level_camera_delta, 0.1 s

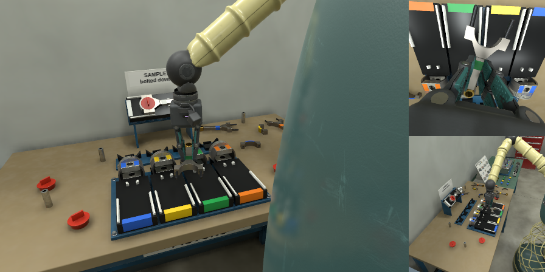R -57 344 655, -1 100 1, -100 -1 -5, 19. Base. Camera 473, -1 41 91, 100 4 0

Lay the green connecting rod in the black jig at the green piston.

R530522497499478499492 B500500500
